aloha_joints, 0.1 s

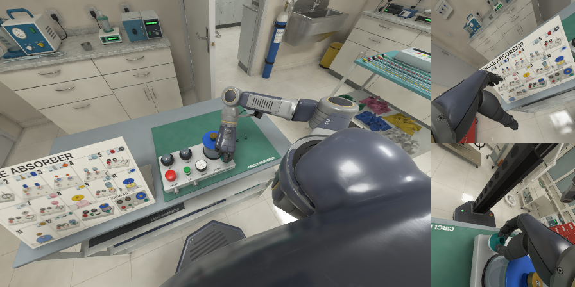R joints 64 78 -97 94 115 -95 -114, 345 -236 108, 4 9 -100, -81 59 2, 14, tips 15 31 124, 23 61 125, 7 60 125, -10 43 56, -22 42 51. L joints -91 -67 146 124 83 -114 16, 319 370 309, 0 0 -100, -100 0 0, 96, tips 15 12 123, 21 -106 124, 4 -106 125, -13 -107 122, -28 -104 102. Torso joints 555. Base. Head -30 54. Camera 96 -37 627, 51 -30 -81, -50 -86 0
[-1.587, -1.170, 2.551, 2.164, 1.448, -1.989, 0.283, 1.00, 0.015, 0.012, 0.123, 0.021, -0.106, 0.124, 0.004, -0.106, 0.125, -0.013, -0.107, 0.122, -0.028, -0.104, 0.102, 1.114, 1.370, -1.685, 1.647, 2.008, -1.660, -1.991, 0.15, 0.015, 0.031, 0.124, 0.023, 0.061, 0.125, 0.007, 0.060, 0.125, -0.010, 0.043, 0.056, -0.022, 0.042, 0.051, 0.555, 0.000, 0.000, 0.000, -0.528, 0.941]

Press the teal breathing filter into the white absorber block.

[-1.587, -1.170, 2.551, 2.163, 1.448, -1.989, 0.283, 1.00, 0.015, 0.012, 0.123, 0.021, -0.106, 0.124, 0.004, -0.106, 0.125, -0.013, -0.107, 0.122, -0.028, -0.104, 0.102, 1.113, 1.368, -1.686, 1.647, 2.005, -1.658, -1.991, 0.00, 0.016, 0.049, 0.119, 0.022, 0.053, 0.123, 0.006, 0.051, 0.121, -0.010, 0.044, 0.056, -0.021, 0.041, 0.051, 0.555, 0.000, 0.000, 0.000, -0.528, 0.941]
